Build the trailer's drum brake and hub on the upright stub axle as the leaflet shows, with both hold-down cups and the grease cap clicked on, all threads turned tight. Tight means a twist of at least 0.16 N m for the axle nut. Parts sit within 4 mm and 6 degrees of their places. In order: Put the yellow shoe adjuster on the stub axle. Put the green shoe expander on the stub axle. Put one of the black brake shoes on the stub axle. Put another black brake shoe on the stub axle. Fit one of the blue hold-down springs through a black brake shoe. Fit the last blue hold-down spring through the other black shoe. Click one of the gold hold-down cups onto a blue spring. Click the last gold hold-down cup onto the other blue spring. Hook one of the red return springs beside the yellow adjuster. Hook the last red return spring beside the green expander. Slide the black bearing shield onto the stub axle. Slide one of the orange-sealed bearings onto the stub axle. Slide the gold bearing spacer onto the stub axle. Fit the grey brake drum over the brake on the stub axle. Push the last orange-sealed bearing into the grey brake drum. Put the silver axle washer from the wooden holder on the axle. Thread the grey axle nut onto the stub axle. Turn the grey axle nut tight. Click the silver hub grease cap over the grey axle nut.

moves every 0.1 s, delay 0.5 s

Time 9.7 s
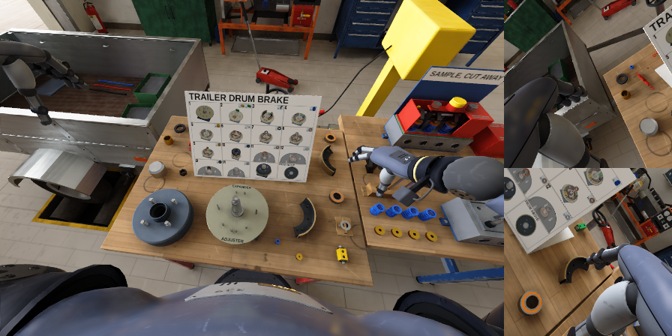C557 R583613318504599512464490593096t515488623i524605624m506606625r490540566l478539560e641551231 L404562337500600500492500400096t515512623i521394624m504394625r487393622l472396602e366559258 E504556

hold
hold
R499498499500496500500t500503501i500494501m500497500
R498498497500491500500t500511501i500485501m500488500
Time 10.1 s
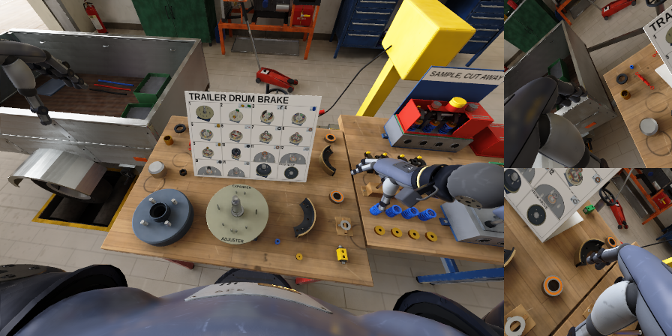C557 R584615312500600500474500596096t515488623i524605624m506606625r490540566l478539560e641549228 L404562337500600500492500400096t515512623i521394624m504394625r487393622l472396602e366559258 E504556

R496502491500486500500t500512501i500486501
R493508485500481500500t500512500i500489500m500488500
R491513480500478500500t500511500i500489500m500488500
R489517477500476500500t500513500i500489500m500488500
R488520474500475500500t500514500i500489500m500488500
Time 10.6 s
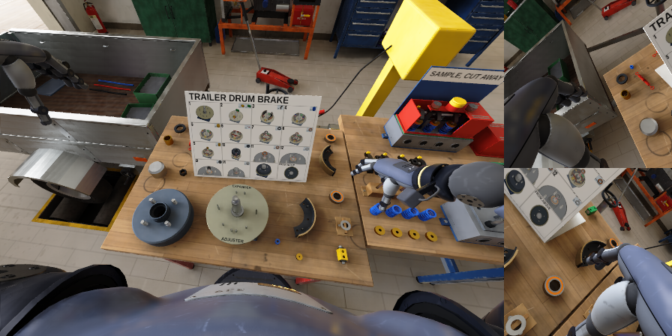C557 R583615311500600500469500595096t515489623i524602625m506605625r490540566l478539560e641549228 L404562337500600500492500400096t515512623i521394624m504394625r487393622l472396602e366559258 E504556

R487521471500474500500t500512500i500488500m500488500
R487520469500474500500t500510500i500495500m500488500
R488520468500474500500t500503500i500495500m500495500
R488520467500474500500t500502500m500496500
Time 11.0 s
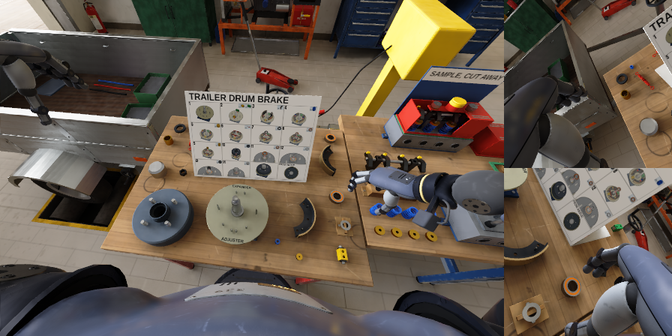C557 R580619304500600500443500582067t515505624i524585626m506589625r490540566l478539560e641547225 L404562337500600500492500400096t515512623i521394624m504394625r487393622l472396602e366559258 E504556

R489520467500475500500t500503500
R491519471500477500500t500510499i499494499m500494499r500500499l500500499
R493519476499479500500t500502500i500499500m501499500l501500500
R496516484499484500500
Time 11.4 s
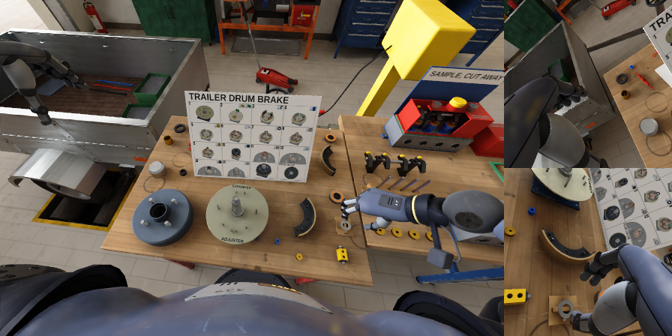C557 R574628291500600500416500554040t515519624i524574626m506574625r490540566l478539560e641546224 L404562337500600500492500400096t515512623i521394624m504394625r487393622l472396602e366559258 E504556

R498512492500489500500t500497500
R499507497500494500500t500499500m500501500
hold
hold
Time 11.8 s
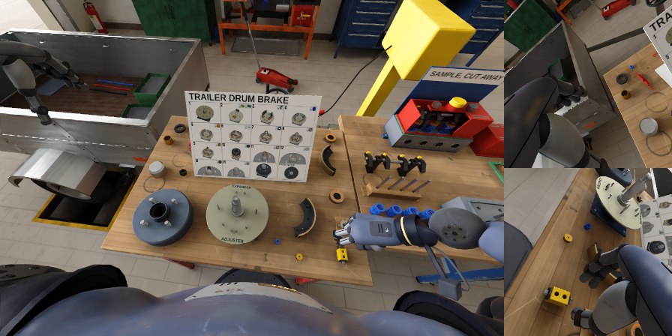C557 R570637278500600500402500521030t515524624i523569625m506570625r490540566l478539559e641548226 L404562337500600500492500400096t515512623i521394624m504394625r487393622l472396602e366559258 E504556

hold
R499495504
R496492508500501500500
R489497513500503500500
